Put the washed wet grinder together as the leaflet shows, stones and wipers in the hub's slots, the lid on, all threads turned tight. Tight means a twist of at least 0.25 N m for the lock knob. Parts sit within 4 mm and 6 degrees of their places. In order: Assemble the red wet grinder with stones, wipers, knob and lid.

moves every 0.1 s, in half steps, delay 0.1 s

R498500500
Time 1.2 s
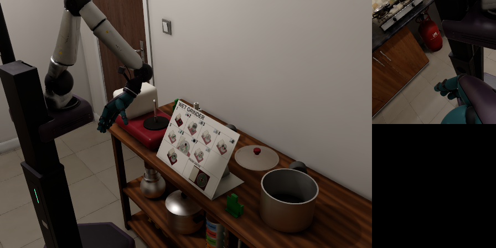C530 R428671555499558419409534526096t515488623i521606624m504606625r487607622l472604602e399570609

B500498500
B500492499
B500484497
R503500496 B501475495
B501467494
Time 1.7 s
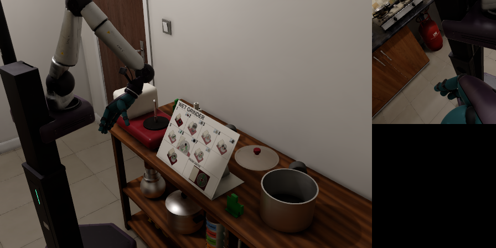C530 R430671552498558419410534526096t515488623i521606624m504606625r487607622l472604602e401570606

B501460493
B500453492
B500447491
B500442490
B501438489
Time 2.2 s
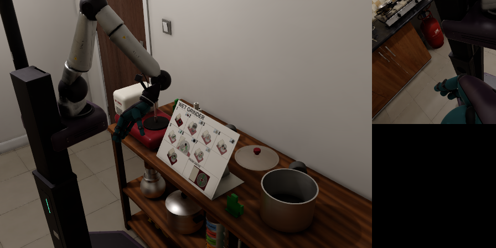C530 R449671530495558419411534529096t515488623i521606624m504606625r487607622l472604602e423570585

B501434489
B501431488
B501430488
B501429488
B500429488
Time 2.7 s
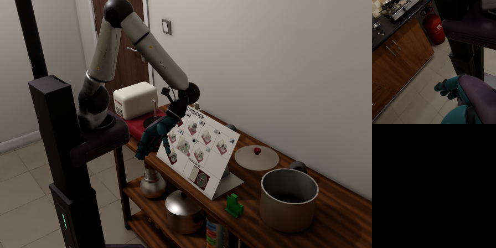C530 R474671501492558419412534533096t515488623i521606624m504606625r487607622l472604602e449570557

B500430487
B501432488
B501436489
B501440490
B500444490
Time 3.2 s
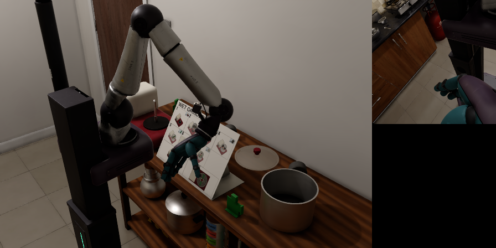C530 R496671471488558420413533537096t515488623i521606624m504606625r487607622l472604602e474570528

B500450491
B500456492
B501463493
B501471495
B501479497
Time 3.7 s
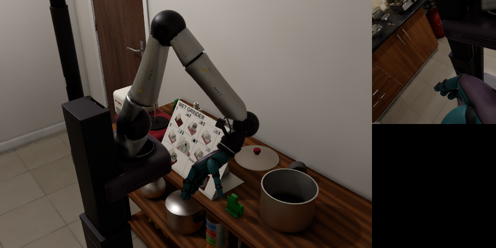C530 R509671452486558420414533540096t515488623i521606624m504606625r487607622l472604602e488570510

B500487498
hold
hold
hold
hold
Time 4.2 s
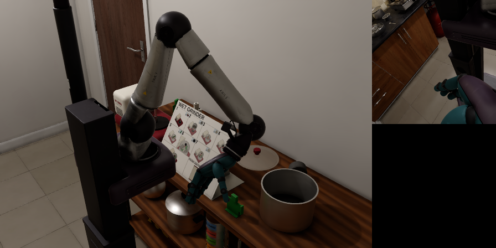C530 R510671450486558420415534540096t515488623i521606624m504606625r487607622l472604602e490570507

hold
hold
hold
hold
R530512526508512486500t500511501i500489501m500488500r500488500l500491504
R561522551516524472500
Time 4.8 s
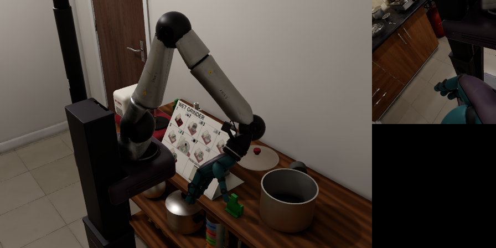C530 R511671450485559421416535541096t515491624i521602625m504603625r488603622l472602604e490570507

R581530567519528456500t500513501i500487500m500488500r500489500l500494503
R581530569519524446500t500512500i500489500m500488500r500488500l501492503
R573530565517520440500t500512500i500488500m500488500r500488500l501481503
R569528563515518438500t500511500i500488500m500488500r500489500l500482502
R567528561515516436500t500511500i500489500m500488500r500489500l500493500
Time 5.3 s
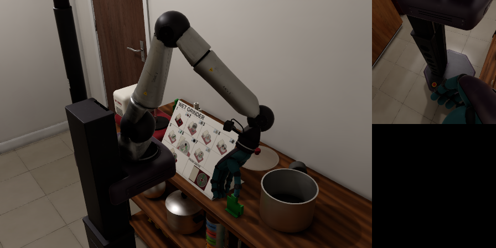C530 R528678464497572431441555559055t515511625i521581625m504582625r488583622l473579609e488569507

R569528561515516436500t500503500i500498500m500499500r500494500l500499500
R569530563515518436500t501515498i500492499m500496499r500495500l500499500
R569530563515518436500t500503500i500498500m500497500
R571532565517520438500t500503500i500497500m500497500
R575532567519522440500t499497500i500501500m500499500
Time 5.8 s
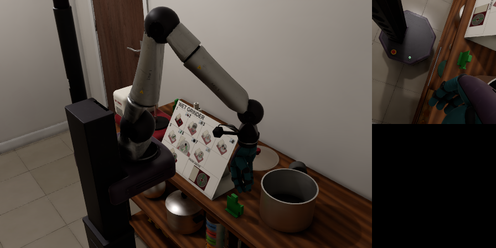C530 R544685478522575437478567571037t515522624i521573625m504574625r488575622l472577609e482566509

R579534569523526444500t500498500
R583534571525528450500
R587536573529532456500
R591536577534534462500
R593538579536538470500
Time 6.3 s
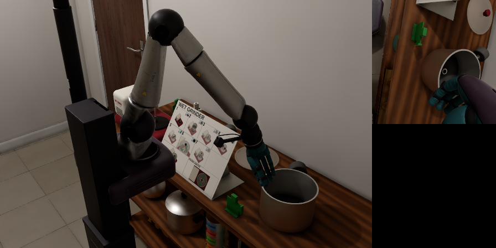C530 R562692493536575445516554583039t515520624i521573625m504574625r488574622l472577609e488569505

R595536579538540476500
R595536579540542483500
R595536577542544491500
R595536575544546499500
R593534575544546505500
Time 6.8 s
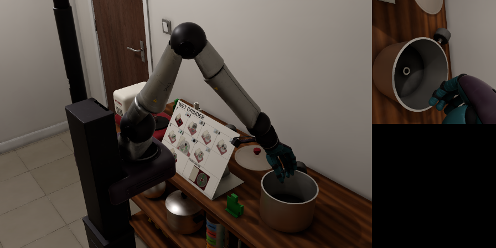C530 R582700510528586457547527584039t515520624i521573625m504574625r488574622l472577609e503578500

R593534573542546511500
R591532571540548517500
R589532569540548521500
R587530567538548526500
R585530563536548528500e571574579
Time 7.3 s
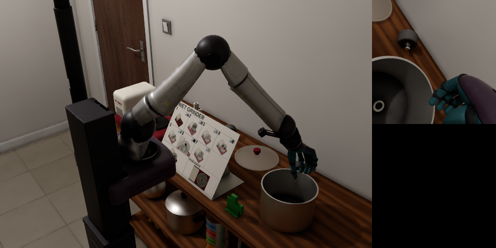C530 R601708525505598479572512569039t515520624i521573625m504574625r488574622l472577609e520590511

R585530561534548532500
R585530561530548536500
R579530559524544536500
R555522543514532526500
hold
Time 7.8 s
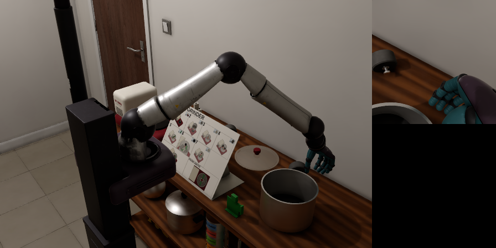C530 R617715538477597502587519546039t515520624i521573625m504574625r488574622l472577609e533609526

R506500508502506504500
hold
hold
hold
R488528496
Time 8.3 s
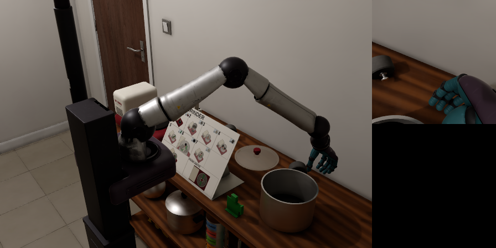C530 R618715539475597503588521544039t515520624i521573625m504574625r488574622l472577609e534610527

R480556494
R478578494
R484582496
R490584496
R492584498
